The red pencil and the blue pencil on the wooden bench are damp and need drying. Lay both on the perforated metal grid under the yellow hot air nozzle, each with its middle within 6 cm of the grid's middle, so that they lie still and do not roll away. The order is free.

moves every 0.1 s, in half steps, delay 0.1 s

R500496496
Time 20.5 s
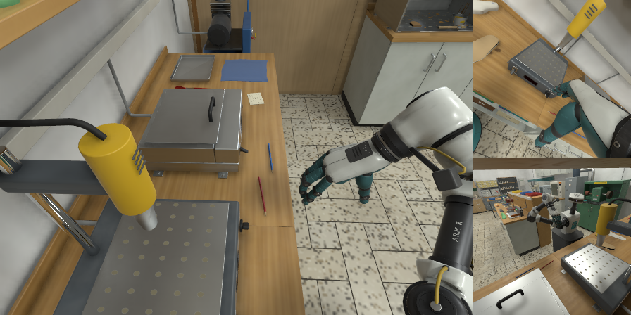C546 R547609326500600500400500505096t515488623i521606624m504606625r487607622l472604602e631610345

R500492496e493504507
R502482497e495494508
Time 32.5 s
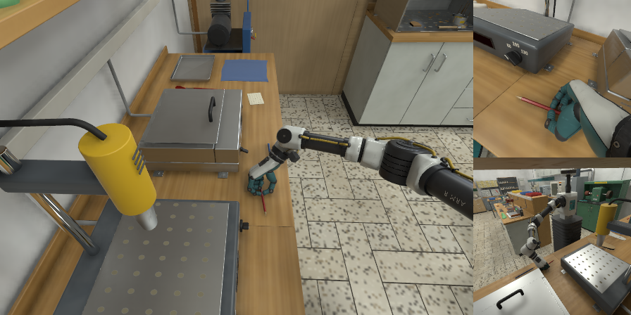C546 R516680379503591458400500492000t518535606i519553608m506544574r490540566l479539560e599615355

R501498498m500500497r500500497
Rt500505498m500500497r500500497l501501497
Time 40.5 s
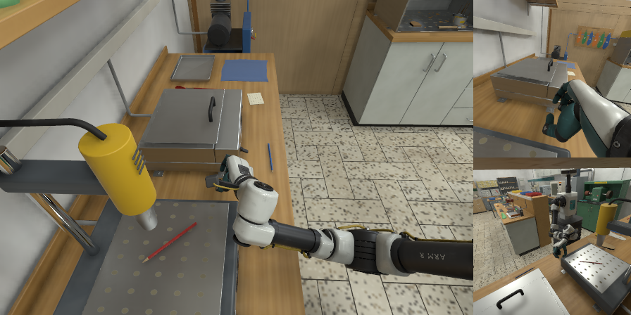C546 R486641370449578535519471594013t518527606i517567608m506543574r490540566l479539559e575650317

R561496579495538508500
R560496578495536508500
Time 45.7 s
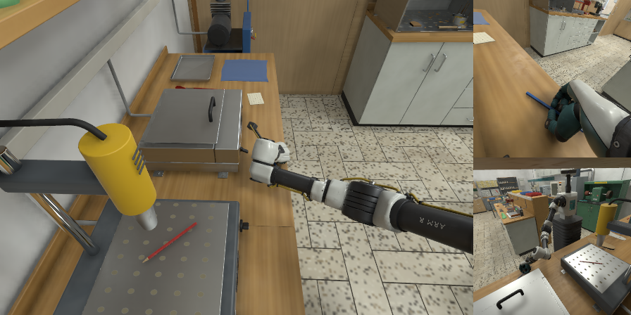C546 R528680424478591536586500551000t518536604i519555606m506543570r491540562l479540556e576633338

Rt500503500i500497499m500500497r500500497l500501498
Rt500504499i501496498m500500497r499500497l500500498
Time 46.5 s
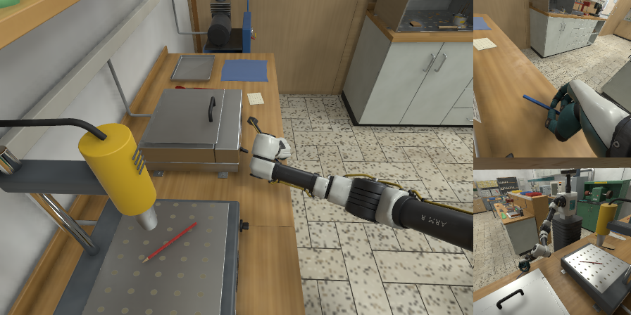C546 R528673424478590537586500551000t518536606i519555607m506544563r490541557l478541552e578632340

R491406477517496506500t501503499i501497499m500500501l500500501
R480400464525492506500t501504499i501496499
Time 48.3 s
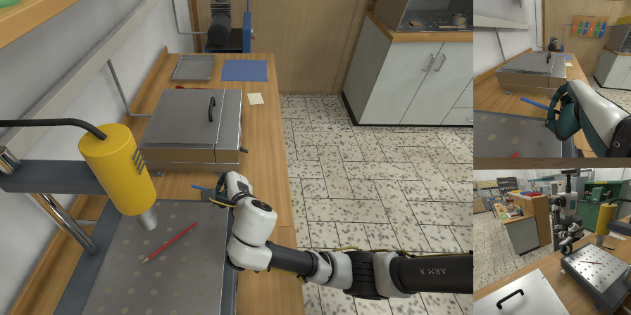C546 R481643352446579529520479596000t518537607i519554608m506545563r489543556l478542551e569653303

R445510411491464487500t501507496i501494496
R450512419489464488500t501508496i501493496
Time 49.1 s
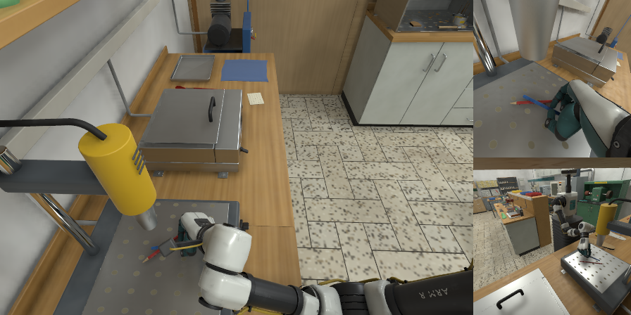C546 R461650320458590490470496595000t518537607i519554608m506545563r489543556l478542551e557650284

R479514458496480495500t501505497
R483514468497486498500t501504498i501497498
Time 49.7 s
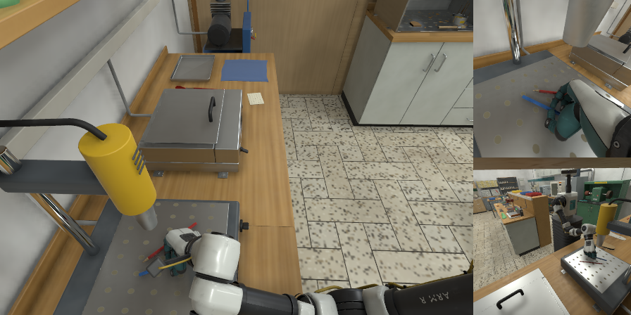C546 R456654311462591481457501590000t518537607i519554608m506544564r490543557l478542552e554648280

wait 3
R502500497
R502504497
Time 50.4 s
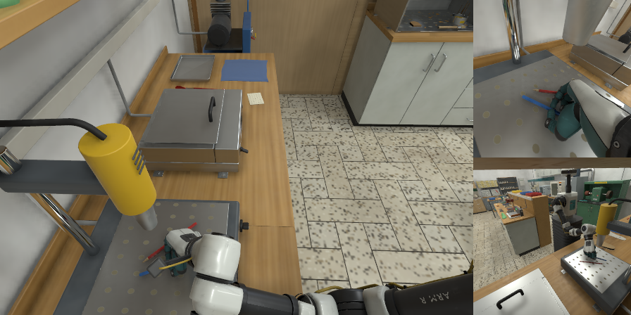C546 R456655311462591481457500590000t518537607i519554608m506544565r490543557l478542552e555648280

R503508499
R501508498
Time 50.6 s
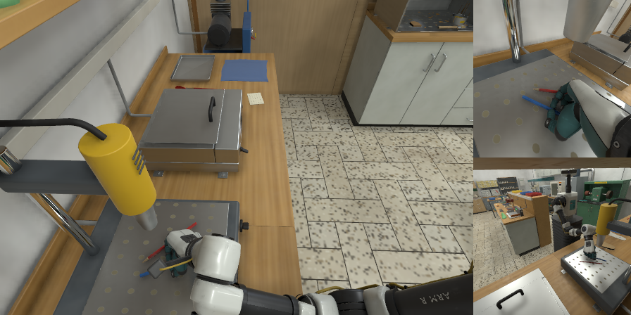C546 R456656311462591481457500590000t518537607i519554608m506544565r490543557l478542552e555649280

R501496498t501505497i500496498
Rt501505498m500501499
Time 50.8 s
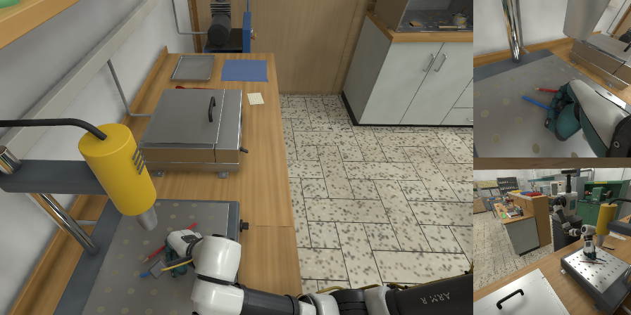C546 R456656311461590482457500590000t519536606i519554607m506544565r490543557l478542552e555649280

hold
hold
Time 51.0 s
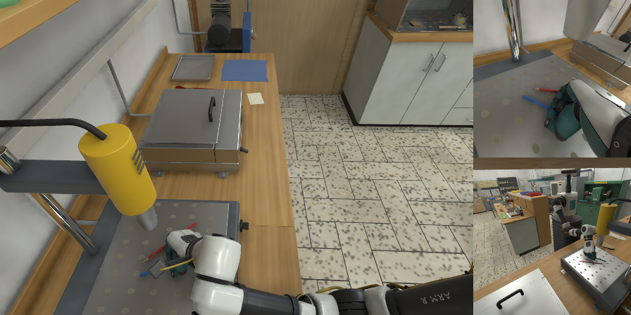C546 R456656311462591481457501590000t519537606i519554608m506544565r490543557l478542552e555649280

hold
hold
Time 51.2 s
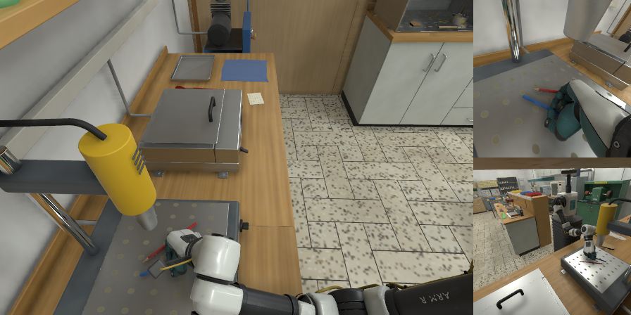C546 R456656311462591481457500590000t519537607i519554608m506545564r490543557l478542552e555649280

R502494497t500503499i500498499
Rt500501500i500499500
R504490498t500498500i500502500
R506484499t500496500i499504500
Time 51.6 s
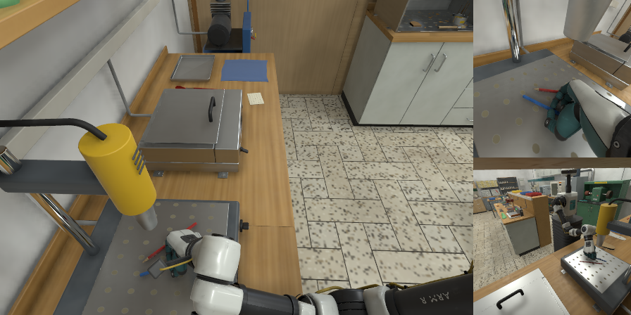C546 R456656311462591481457501590000t519537607i519555608m506545564r490543557l478542552e555649280

R511472502501502503500t500493500i499510499m500500502r500499501l500499501
R520462506500504504500t498483501i497520500m500499505r500498504l500498504
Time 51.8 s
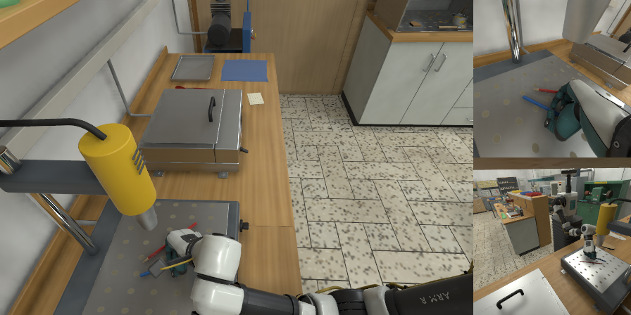C546 R456655311462591481457500590001t519535607i519556608m506545564r490543557l478542552e555649280

R537456509498508511500t496484501i498518500m500500506r500500504l500500503
R551454513502514515500t497489500m500500506r500500504l500500503
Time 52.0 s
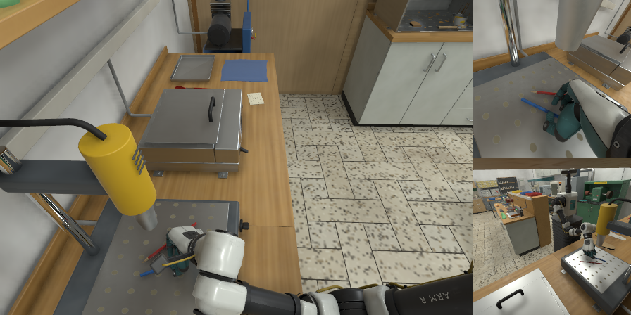C546 R458651312460590482458500591013t518528607i517566608m506545566r490542559l478540554e555649280

R563454516506518520500t498495499m500499505r500501503l500500503
R568458517508520521500r500500502l500500502
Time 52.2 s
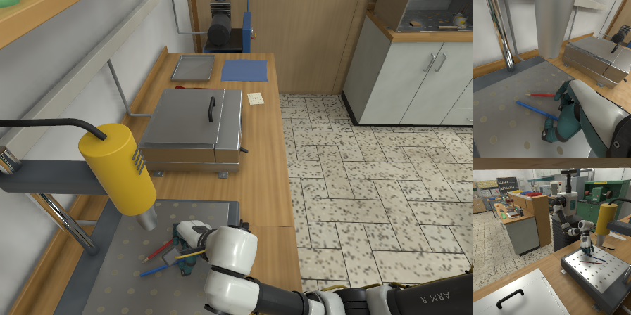C546 R463647314454587484463497593028t516518608i516576608m506545570r490542561l478541556e558651281

R581456521497518519500t501499500r500500502
R590456526485512519500m500500501l501500501
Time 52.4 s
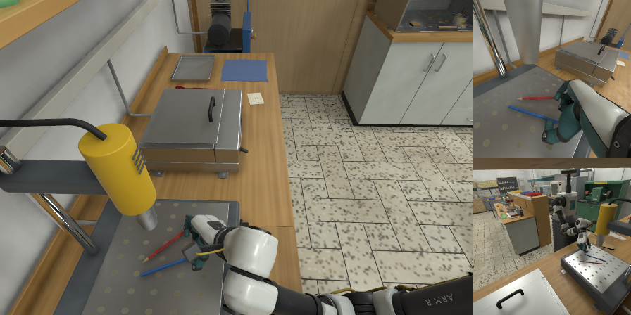C546 R468643315448585489468493595029t515517607i516577608m506544573r490542563l478540557e563654280

R587458527482508517500
R578464523485508516500r500499501
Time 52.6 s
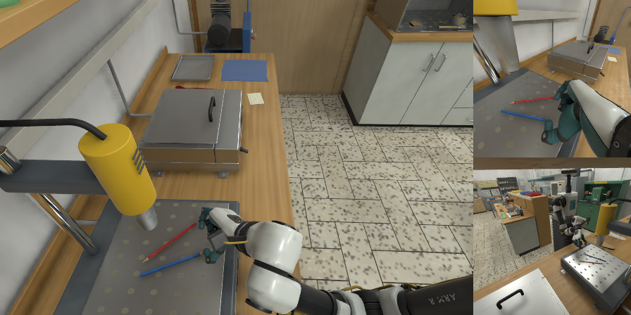C546 R479637319440579489476495597030t516516607i516577608m506543574r490542564l478540558e569657284

R563470516490508512500l500499501
R548478509495506511500r500499501
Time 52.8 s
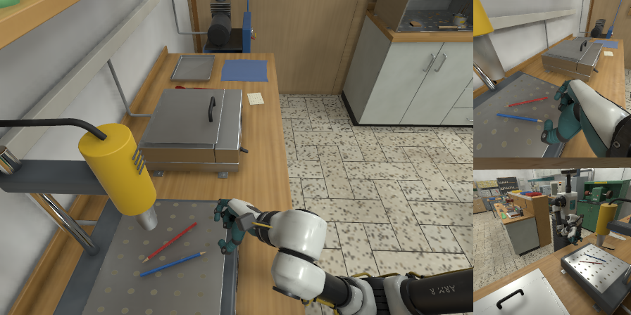C546 R487634321435574487479499598030t516516607i516577608m506543574r490542565l478540558e575659291

R527486503r500499501
hold
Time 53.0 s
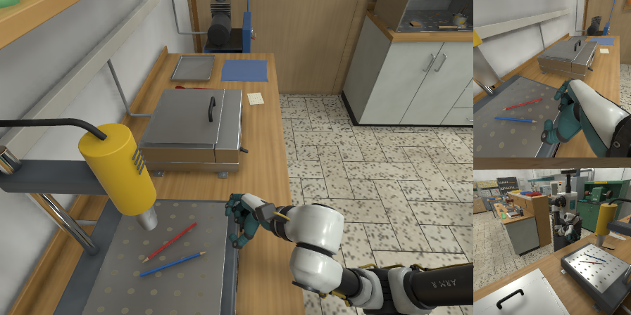C546 R492631323431571487481500598030t516516607i516577608m506543574r490541565l478539559e580660296

Rl501500500
hold
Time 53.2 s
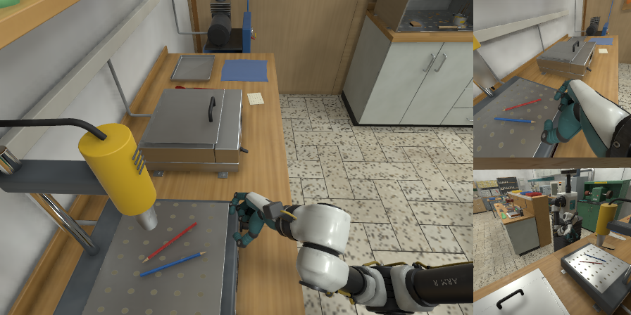C546 R493631323430571487481500598030t516516607i516577608m506543574r490540566l478539559e581660297

hold
R501496498
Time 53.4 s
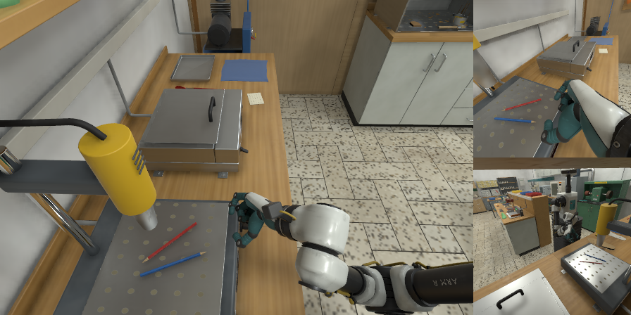C546 R493631323431571487481500598030t516516607i516577608m506543574r490540566l479539559e581660297

hold
hold
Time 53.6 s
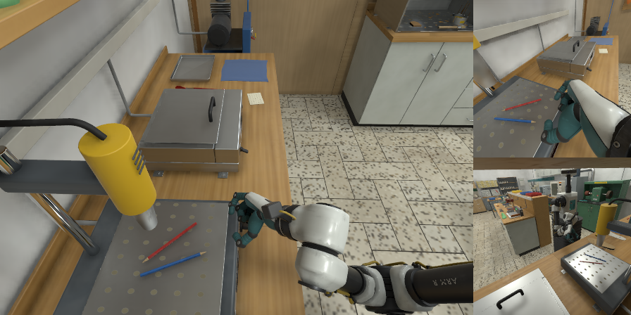C546 R493631323431571487481500598030t516516607i516577608m506543574r490540566l479539559e581660297

hold
hold
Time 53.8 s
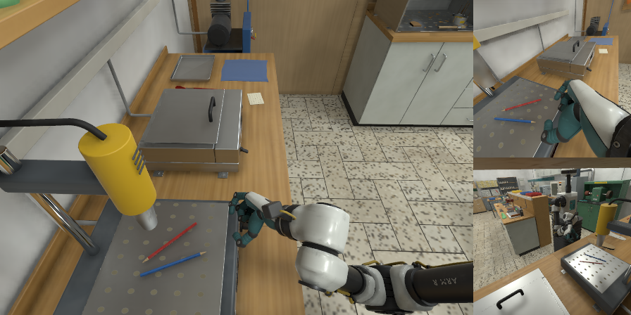C546 R493631323431571487481500598030t516516607i516577608m506543574r490540566l479539559e581660297

hold
hold
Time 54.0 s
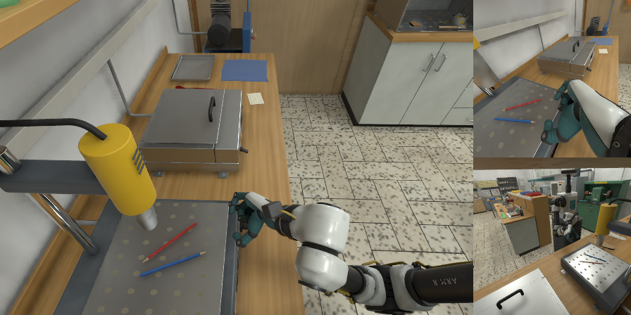C546 R493631323431571487481500598030t516516607i516577608m506543574r490540566l479539559e581660297

hold
hold
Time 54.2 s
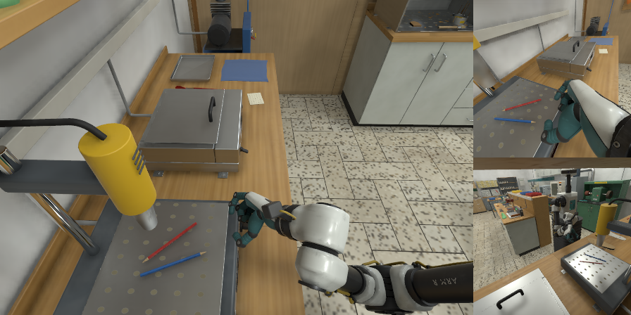C546 R493631323431571487481500598030t516516607i516577608m506543574r490540566l479539559e581660297

hold
hold
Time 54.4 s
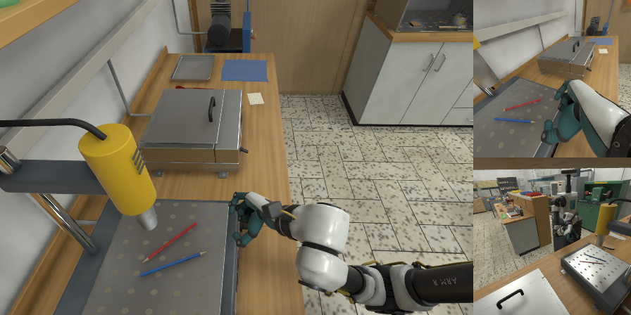C546 R493631323431571487481500598030t516516607i516577608m506543574r490540566l479539559e581660297

done
